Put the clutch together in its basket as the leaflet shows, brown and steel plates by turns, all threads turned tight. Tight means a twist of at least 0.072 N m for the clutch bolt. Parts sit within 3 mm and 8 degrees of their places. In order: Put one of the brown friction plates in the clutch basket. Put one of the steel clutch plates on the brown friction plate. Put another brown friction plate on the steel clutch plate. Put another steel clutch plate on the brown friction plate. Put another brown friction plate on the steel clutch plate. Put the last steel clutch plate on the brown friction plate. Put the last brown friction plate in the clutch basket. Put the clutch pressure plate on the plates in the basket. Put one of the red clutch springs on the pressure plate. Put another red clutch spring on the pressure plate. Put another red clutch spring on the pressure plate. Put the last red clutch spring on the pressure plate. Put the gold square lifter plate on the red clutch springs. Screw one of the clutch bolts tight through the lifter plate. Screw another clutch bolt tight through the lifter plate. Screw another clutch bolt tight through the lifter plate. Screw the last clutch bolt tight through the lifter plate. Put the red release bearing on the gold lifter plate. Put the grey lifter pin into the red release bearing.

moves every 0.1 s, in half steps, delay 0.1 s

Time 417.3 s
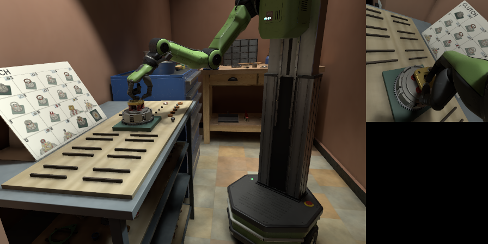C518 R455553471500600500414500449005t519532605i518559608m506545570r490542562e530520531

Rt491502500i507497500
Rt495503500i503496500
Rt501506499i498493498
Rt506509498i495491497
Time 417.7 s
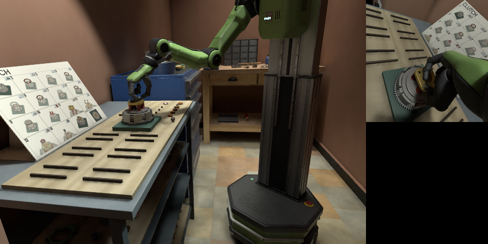C518 R455553471500600500414500449002t509534606i527556608m506545570r490542562e530520531

Rt507510497i495491496
Rt507507498i496493497
Rt508507497i497493496
Rt508507496
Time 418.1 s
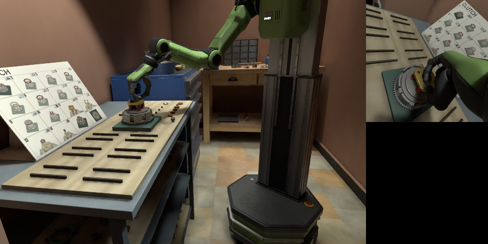C518 R455553471500600500414500449000t510536607i524553609m506545570r490542562e530520531

Rt508507495
Rt508508495i496493495
Rt509508495
hold
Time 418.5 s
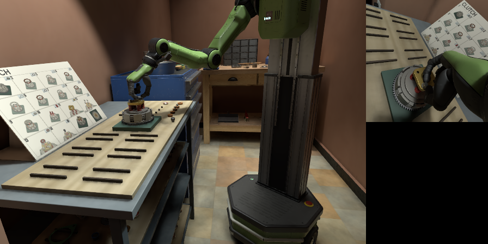C518 R454553472500600500414500449000t512536607i523553609m506545570r490542562e530520531

Rt508509495i501494496
hold
Rt506499499i500504500
Rt506497499i499506500
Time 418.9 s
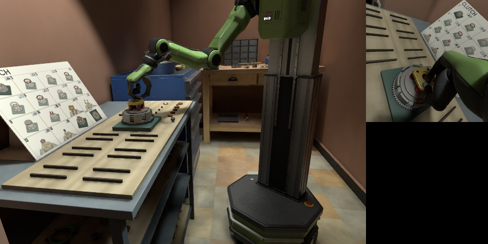C518 R454553472500600500414500449000t514535607i519553608m506545570r490542562e530520531

Rt505497499i500506500
Rt498499499i503503500
Rt493501500i507499500
Rt490502500i508497500
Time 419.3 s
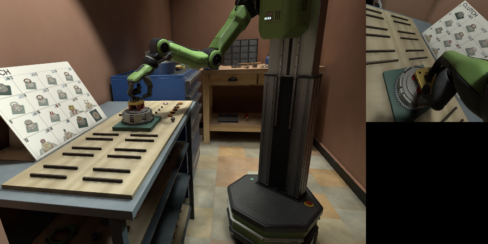C518 R455553471500600500414500449005t518532605i520559608m506545570r490542562e530520531

Rt493503500i505496500
Rt498504500i500494499
Rt504508498i496492497
Rt507510497i495490496
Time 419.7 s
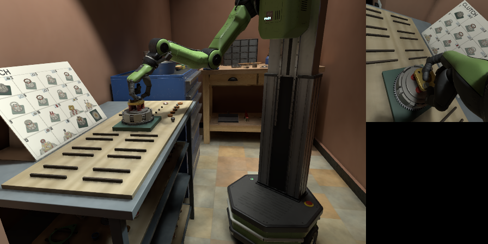C518 R455553471500600500414500449000t509535606i527555608m506545570r490542562e530520531

Rt507507498i496494497
Rt507507497
Rt507507496
Rt508507495
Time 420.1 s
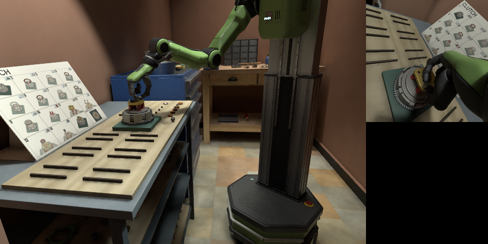C518 R455553471500600500414500449000t511536607i524553608m506545570r490542562e530520531

Rt508508495i497493495
Rt508508495
Rt508509495
Ri500492495
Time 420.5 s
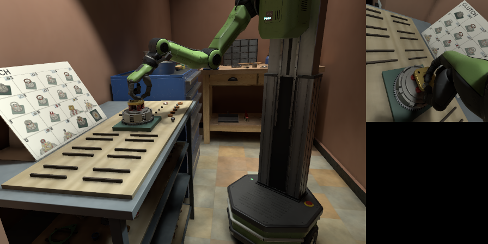C518 R455553471500600500414500449000t513535607i520554609m506545570r490542562e530520531

hold
Rt504500499i499501500
Rt504498499i499504500
Ri499505499
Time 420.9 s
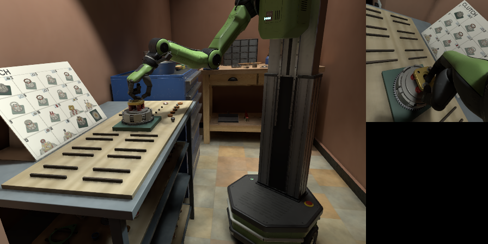C518 R455553471500600500414500449000t516534607i519555609m506545570r490542562e530520531

Rt499498500i502504500
Rt494500500i506501500
Rt491501500i508498500
Rt492502500i507496500
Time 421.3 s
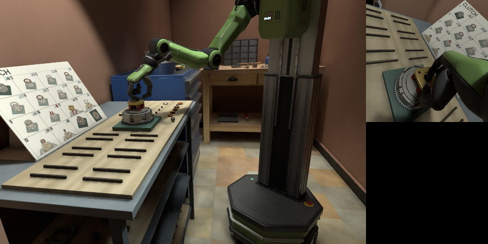C518 R455553471500600500414500449005t516532606i521560608m506545570r490542562e530520531

Rt496503499i502495499
Rt502507499i497492498
Rt506510497i494490496
Rt508508498
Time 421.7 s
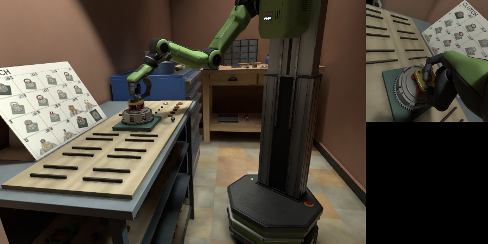C518 R455553471500600500414500449000t509535606i526553607m506545570r490542562e530520531

hold
hold
Rt507508496
Rt507508495
Rt507508495i497493495
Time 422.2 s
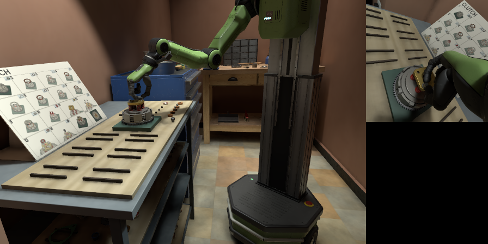C518 R455553471500600500414500449000t512536607i524553609m506545570r490542562e530520531

Rt507508495
Rt507509495
hold
Rt504500499i499500499
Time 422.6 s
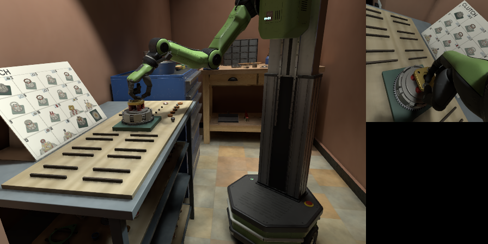C518 R455553471500600500414500449000t515535607i520555609m506545570r490542562e530520531

Rt504499499i499503499
Rt504498499i499505499
Rt500498500i500504500
Rt496499500i504502500
